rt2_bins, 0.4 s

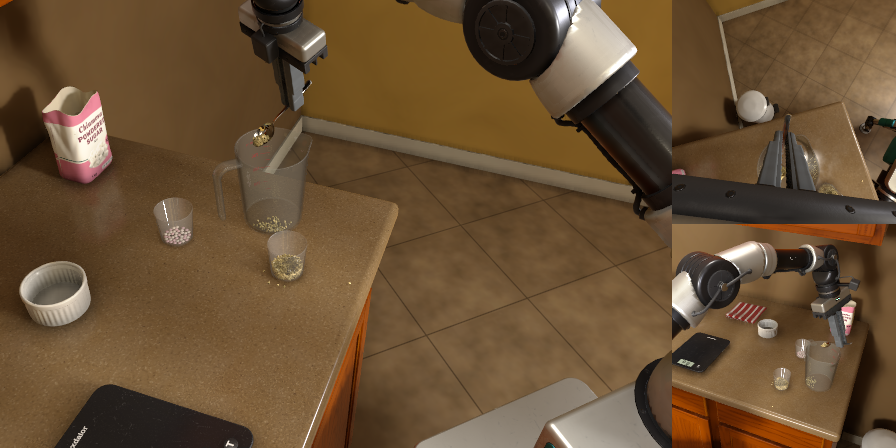R 694 202 209, 26 -22 -94, -90 -41 -15, 7. Camera -127 546 728, 66 -35 -66, -43 -90 5

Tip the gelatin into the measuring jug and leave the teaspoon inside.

0 128 150 134 45 107 175 255
